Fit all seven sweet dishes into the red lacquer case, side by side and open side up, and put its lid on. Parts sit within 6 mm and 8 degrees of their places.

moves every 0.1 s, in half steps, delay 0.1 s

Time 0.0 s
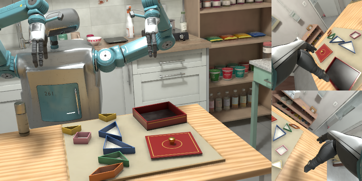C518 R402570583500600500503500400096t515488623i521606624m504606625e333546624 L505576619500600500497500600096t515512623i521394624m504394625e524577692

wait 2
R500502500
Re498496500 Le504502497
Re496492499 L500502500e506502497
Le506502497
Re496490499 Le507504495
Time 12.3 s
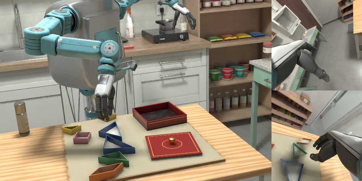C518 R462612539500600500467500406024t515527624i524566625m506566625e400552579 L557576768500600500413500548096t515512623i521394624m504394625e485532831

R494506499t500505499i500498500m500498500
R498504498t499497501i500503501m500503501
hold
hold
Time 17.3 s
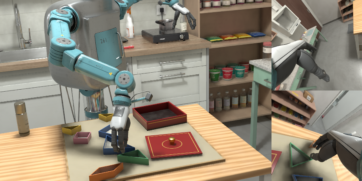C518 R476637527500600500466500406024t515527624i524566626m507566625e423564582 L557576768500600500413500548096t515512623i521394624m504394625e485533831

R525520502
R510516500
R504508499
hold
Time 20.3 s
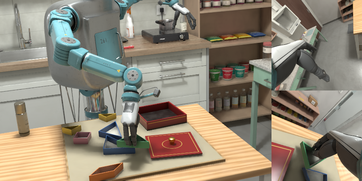C518 R484635534500600499476499403000t515539624i523551625m506552625e424563582 L557576768500600500413500548096t515512623i521394624m504394625e485533831

R515488601502460500500
R515492601502460500500
R515494601502460502500
R517496601502460502500e489494498
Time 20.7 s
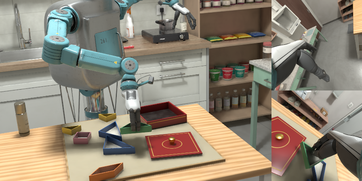C518 R487631555500600499504499400000t515539624i523551625m506552625e415561580 L557576768500600500413500548096t515512623i521394624m504394625e485533831

R519496600502460500500e496496499
R517496601502460500500e500500500
R515500601500460500500e509506503
R517502601500462500500e514504502
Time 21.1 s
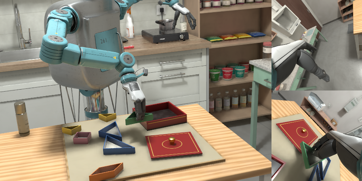C518 R490630576500600500533500406000t515539624i523551625m506552625e414561580 L557576768500600500413500548096t515512623i521394624m504394625e485533831

R517502601502462502500
R516502599502460502500
R514504599500460500500
R514506599500460500500
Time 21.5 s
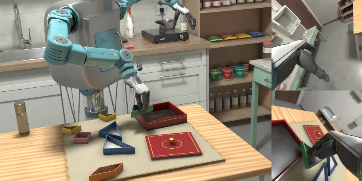C518 R493631598500600500559500419000t515539624i523551625m506552625e418562581 L557576768500600500413500548096t515512623i521394624m504394625e485533831

R516508599502462500500
R516512595502462500500e541514513
R513516587500466500500e541514515
R511516563500476500500e531514513
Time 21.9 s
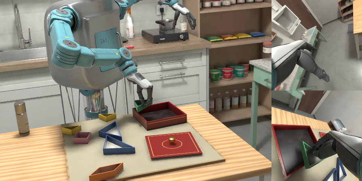C518 R496633619500600500579500439000t515539624i523551625m506552625e426566584 L557576768500600500413500548096t515512623i521394624m504394625e485533831

R506518537502486500500
R503512516502492500500
hold
hold
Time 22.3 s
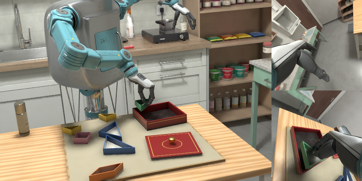C518 R498636628500600500587500450000t515539624i523551625m506552625e430569586 L557576768500600500413500548096t515512623i521394624m504394625e485533831

hold
R498506498499500496500
R496512499499500494500
R496520499
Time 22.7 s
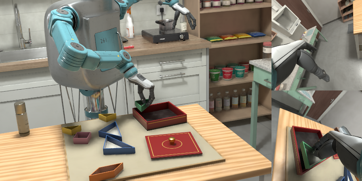C518 R498637628502600500587498451000t515539624i523551625m506552625e430569586 L557576768500600500413500548096t515512623i521394624m504394625e485533831

R500526498
R500534500
R496536503
R494528503t501516494
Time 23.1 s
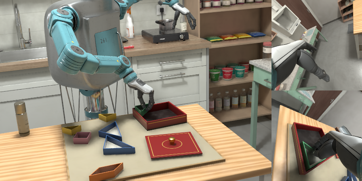C518 R497643628503600500587497450000t515539624i523551625m506552625e429572587 L557576768500600500413500548096t515512623i521394624m504394625e485533831

R494518503498500498500
R496510503
R498506500
hold
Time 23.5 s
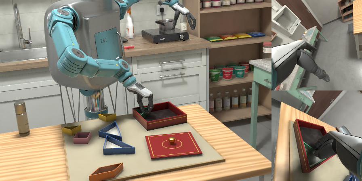C518 R497646629503600499587496451000t514539624i523551625m506552625e428575588 L557576768500600500413500548096t515512623i521394624m504394625e485533831

hold
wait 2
R500500500t501512496i499494498m500495498
R500502500t500504499i500498499m500498499
Rt500499500i500501500m500501500
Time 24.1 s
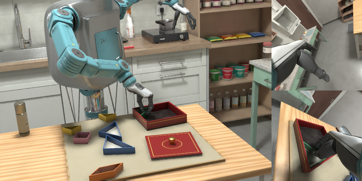C518 R497647628503600499587496450000t515539624i524551626m506553625e428575588 L557576768500600500413500548096t515512623i521394624m504394625e485533831

Rt500499500
Rt500498500i500502500m500502500
R500498500t500498500i500502500m500503500
R500488500t500494500i499508500m500507500e505488495
R499474496t500490500i500513500m500511500
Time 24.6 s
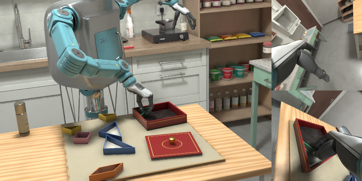C518 R496646628503600499587496451004t514536624i524554626m506556625e428575588 L557576768500600500413500548096t515512623i521394624m504394625e485533831

R494464477500504500500t501492500
R488462451500510500500t501496500
R479470422500514502500
R471482401502518502500
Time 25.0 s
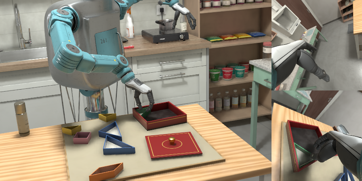C518 R495639621503600499584496447023t515528624i524566626m506566625e425571585 L557576768500600500413500548096t515512623i521394624m504394625e485533831

R469490390502520502500e430460479
R469492388500520500500e435462485
R471494389500518500500e439468490
R469496390500518502500e446474495
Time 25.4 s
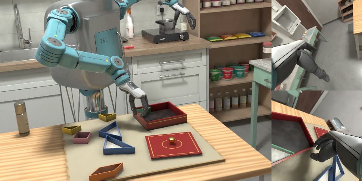C518 R488637598502600499576498435024t515528624i524566626m506566625e411563580 L557576768500600500413500548096t515512623i521394624m504394625e485533831

R471496387500520500500
R469498388500520500500
R469498390500520502500
R469498390498520502500
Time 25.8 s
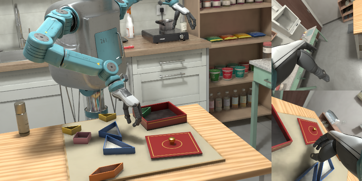C518 R482636574501600500566499425024t515528624i524566626m506566625e400558580 L557576768500600500413500548096t515512623i521394624m504394625e485533831

R469500390498520500500
R469502390500520500500
R469502390500520500500
R471502389500518500500e508494499
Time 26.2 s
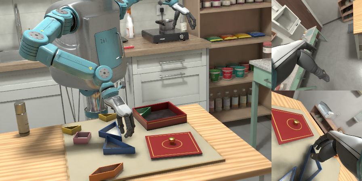C518 R475636551501600500554499416024t515528624i524566626m506566625e396556580 L557576768500600500413500548096t515512623i521394624m504394625e485533831

R471502389500518500500e518496497
R471502389500520500500e524502498
R469506390500520502500e534510498
R470508392500520502500e548516498
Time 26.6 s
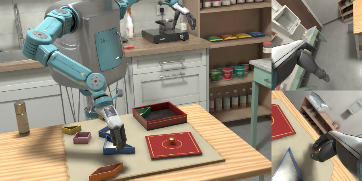C518 R469637527501600501542500409024t515528624i524566626m506566625e399556579 L557576768500600500413500548096t515512623i521394624m504394625e485532831

R473510399498518500500e555522501
R477512413498514500500
R484512440498510500500
R490512467498506500500
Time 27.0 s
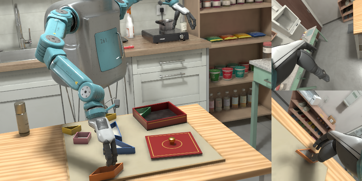C518 R464639507500600501531501405024t515528624i524566626m506566625e411560580 L557576768500600500413500548096t515512623i521394624m504394625e485533831

R495508485
hold
hold
hold
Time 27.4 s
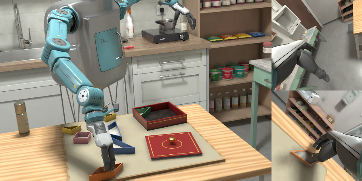C518 R463641504500600500530500405024t515528624i524566626m506566625e415563581 L557576768500600500413500548096t515512623i521394624m504394625e485533831

R500512500500502500500t500504501i500494500m500496501
R500524500
R502530502t500505500i500494500m500495500
R500528500t500506500i500494500m500494500
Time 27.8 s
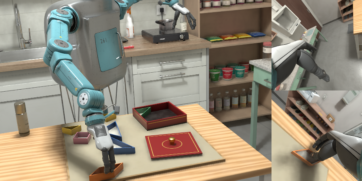C518 R463644504500600500529500404016t515531625i524561626m506563626e417565582 L557576768500600500413500548096t515512623i521394624m504394625e485533831

R500522500t500506500i500494500m500494500
R498514500t500505500i500493500m500494500
Rt500506499i500493499m500494499
Rt500506499m500494499
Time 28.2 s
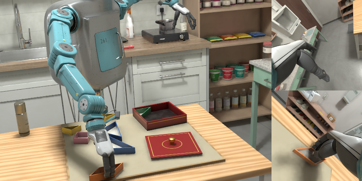C518 R463648504500600500529500404003t515537625i524555626m506556626e420569583 L557576768500600500413500548096t515512623i521394624m504394625e485533831

Rt500502500i499498500m500498500
Rt500507498i499496499m500498499
Rt501513495i498493497m500495497
Rt502518493i498491496m500493496
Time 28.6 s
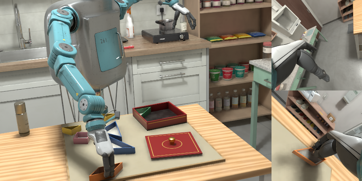C518 R463648504500600500529500404000t515538625i524552626m506553626e420569583 L557576768500600500413500548096t515512623i521394624m504394625e485533831

hold
Ri497491497m499492496
hold
hold
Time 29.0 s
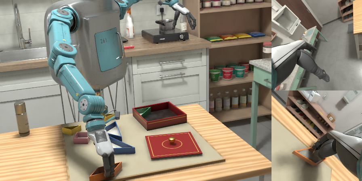C518 R463648504500600500529500404000t515540624i524552626m507553625e420569583 L557576768500600500413500548096t515512623i521394624m504394625e485533831

R502492502
R505482507
R511472527
R518466550
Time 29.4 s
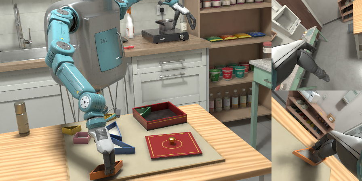C518 R464645506500600500529500404000t515539624i524551626m507553625e419567582 L557576768500600500413500548096t515512623i521394624m504394625e485533831

R526466573500502502500
R534470592e456460491
R539474603e467470495
R542480607502502500500e478482500
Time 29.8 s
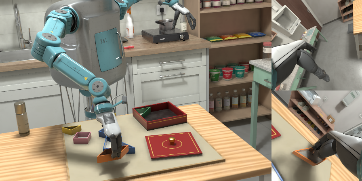C518 R469639522499600499528500404000t515539624i524551626m507553625e408558579 L557576768500600500413500548096t515512623i521394624m504394625e485533831

R542484607e494492499
R542488608502502500500e506496499
R542488608e516500499
R542490608e526502500
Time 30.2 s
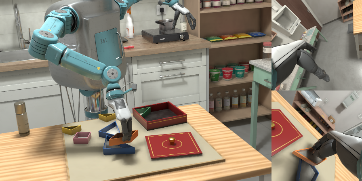C518 R478635545500600500526500404000t515539624i524551626m507553625e405556579 L557576768500600500413500548096t515512623i521394624m504394625e485533831

R542494608
R542494608500502500500
R542494608
R542496607502502500500e562512510
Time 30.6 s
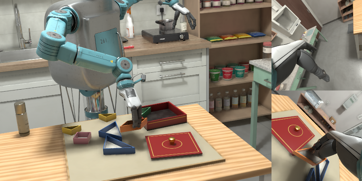C518 R487633568500600499526499403000t515539624i524551626m507553625e412557579 L557576768500600500413500548096t515512623i521394624m504394625e485533831

R542498607502502502500e567512513
R540498609e572516518
R540500609500502500500e577520526
R542500607500502500500e583520533
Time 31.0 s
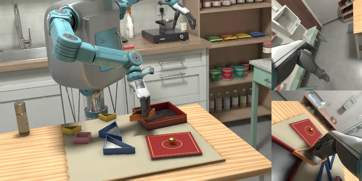C518 R496633591500600500525500403000t515539624i524551626m507553625e426560582 L557576768500600500413500548096t515512623i521394624m504394625e485533831

R542500607e582522539
R542502607e581524547
R540504605502502500500e580524554
R537506601e575524559
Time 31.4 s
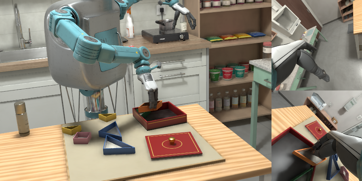C518 R505633614500600500523500403000t515539624i524551626m507553625e444565590 L557576768500600500413500548096t515512623i521394624m504394625e485533831

R533506586500502500500e562522557
R528508568e547518549
R518510546e530514536
R511510527
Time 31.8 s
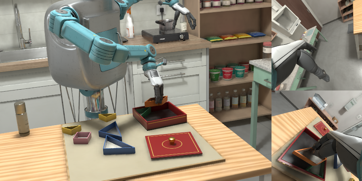C518 R511635631500600500522500402000t515539624i524551626m507553625e457570602 L557576768500600500413500548096t515512623i521394624m504394625e485533831

R504506512
hold
hold
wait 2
R500500500500498498500
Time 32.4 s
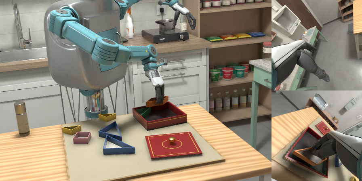C518 R512636633500600500522500403000t515539624i524551626m507553625e459571605 L557576768500600500413500548096t515512623i521394624m504394625e485533831

R500502500500494498500
R500506498499492496500
R500510498499492496500
R498518500
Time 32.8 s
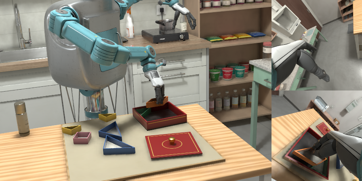C518 R512637633502600500526499404000t515539624i524551626m507553625e458571604 L557576768500600500413500548096t515512623i521394624m504394625e485533831

R498526500
R500532502
R499534504
R497528505
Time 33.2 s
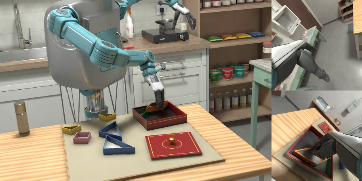C518 R512642633502600500527499404000t515539624i524551626m507553625e458574605 L557576768500600500413500548096t515512623i521394624m504394625e485533831

R497518505
R498510502
R500506502
Rt503517494m499492496
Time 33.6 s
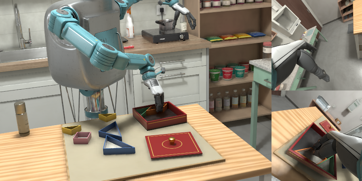C518 R511646634502600500527499404000t515539624i524551626m507553625e457576606 L557576768500600500413500548096t515512623i521394624m504394625e485533831

hold
hold
R500502498t502509497i499496498m500496498
Rt500500499i500499500m501500500
Rt500499500i500501500m500501500
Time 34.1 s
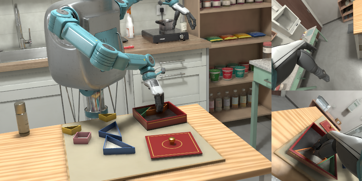C518 R511646634503600500527499404000t515539624i524552626m506553625e457576606 L557576768500600500413500548096t515512623i521394624m504394625e485533831

Rt500499500i500502500m500502500
Rt500499500i500503500m500502500
R500498500t500498500i500505501m500503500
R498486500t500492499i500509498m500508500e503486495
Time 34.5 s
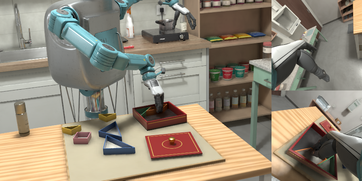C518 R511646634503600500527499404002t515536625i523551626m507555625e457576606 L557576768500600500413500548096t515512623i521394624m504394625e485533831

R494472499500498500500t500487499i501519498m500511500
R463466484500492500500t500492500i500515499
R430468469500486500500t500497500i500509500
R406476459500480502500i500500501
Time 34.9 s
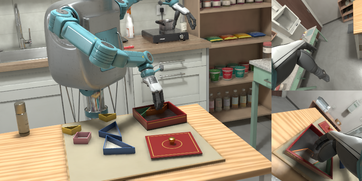C518 R508642633503600500530499405024t515526624i524566625m507565625e456573603 L557576768500600500413500548096t515512623i521394624m504394625e485533831

R397484456500478502500t500501500e414472431
R395490455500478502500e404468435
R395494453500478502500e393468445
R395496453500478502500e381468453
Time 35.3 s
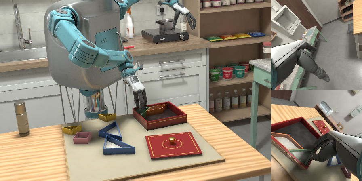C518 R487638623502600500544499410024t515527624i524566626m507566625e437567588 L557576768500600500413500548096t515512623i521394624m504394625e485533831

R402498458500480502500e379470466
R437498474500488500500
hold
hold
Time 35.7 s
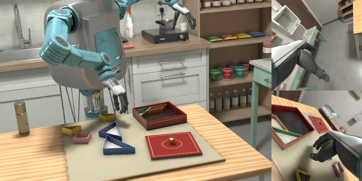C518 R468637615502600501556499417024t515527624i524566626m507566625e414562580 L557576767500600500413500548096t515512623i521394624m504394625e485533831

hold
R500502500
L498500500
R500502500e505492503 L500502500e500490500
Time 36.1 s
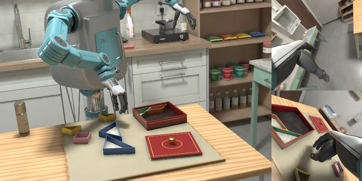C518 R468637615502600501556499417024t515527624i524566626m507566625e414562580 L557576768500600500413500548096t515512623i521394624m504394625e485533831

Re507486505 Le500478500
Re507484505 Le500470500
Re505484507 Le500470502
Re508480509 Le500466502
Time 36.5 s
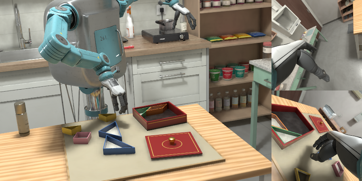C518 R468637615502600500556499417024t515527624i524566626m507566625e415559581 L557576768500600500413500549096t515512623i521394624m504394625e485529831

Re508478509 Le502462502
Re508478509 Le504462499
Re508480509 Le504466499
Re505484507 L500500500e504472499
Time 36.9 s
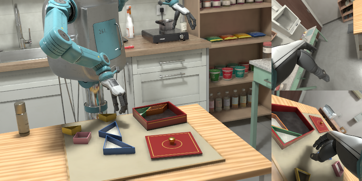C518 R468637615502600500556499417024t515527624i524566626m507566625e417555583 L557576768500600500413500548096t515512623i521394624m504394625e486521832

R500498500e505486505 Le502478500
Re503490504 L500498500e502484500
hold
hold
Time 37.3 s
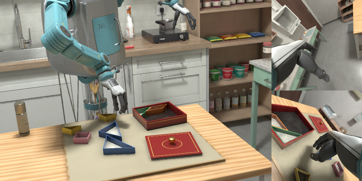C518 R468637615502600500556499417024t515527624i524566626m507566625e418552584 L557576768500600500413500548096t515512623i521394624m504394625e486516832

hold
hold
R487498494500496500500
R472498489500492502500
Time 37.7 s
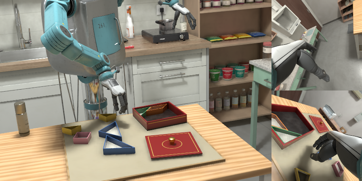C518 R468637615502600501556499417024t515527624i524566626m507566625e418552584 L557576768500600500413500548096t515512623i521394624m504394625e486516832

R445500477498488502500
R424500468498484500500e395478491
R406500461500480500500e364470500
R397502454500478500500e360454509 L498500500
